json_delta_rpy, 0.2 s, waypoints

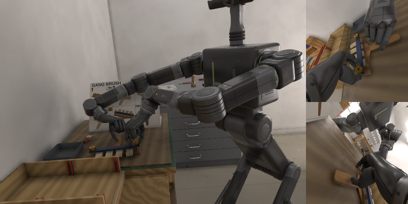R 465 -311 45, 1 47 -88, -72 61 32, 20, tips 15 22 124, 15 71 125, 6 43 74, -10 40 66, -22 39 60. L 445 -184 61, 1 1 -100, -98 20 0, 19, tips 15 -29 124, 24 -64 125, 6 -63 125, -10 -40 59, -21 -40 54. Base. Camera 822 660 473, -48 -84 -25, -85 52 -10

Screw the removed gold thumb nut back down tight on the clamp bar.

{"right": {"position": {"x": -0.6, "y": -0.4, "z": -5.8}, "rotation": {"roll": -0.1, "pitch": 0.5, "yaw": -0.1}, "grip": 0.34, "thumb": {"thumb_x": 3.5, "thumb_y": -13.5, "thumb_z": 0.8}, "index": {"index_x": -0.1, "index_y": 0.0, "index_z": 0.0}, "middle": {"middle_x": 0.0, "middle_y": 0.1, "middle_z": 0.3}, "ring": {"ring_x": 0.0, "ring_y": 0.1, "ring_z": 0.1}, "little": {"little_x": 0.2, "little_y": -0.1, "little_z": 0.0}}, "left": {"position": {"x": -0.1, "y": -1.1, "z": -0.2}, "rotation": {"roll": -0.6, "pitch": 0.4, "yaw": -26.0}, "grip": 0.05, "thumb": {"thumb_x": 0.0, "thumb_y": -11.0, "thumb_z": -3.0}, "index": {"index_x": -2.0, "index_y": 8.0, "index_z": -2.0}, "middle": {"middle_x": -0.2, "middle_y": 4.2, "middle_z": -2.0}, "ring": {"ring_x": -0.1, "ring_y": -0.1, "ring_z": -1.3}, "little": {"little_x": 0.0, "little_y": -1.0, "little_z": -2.0}}}
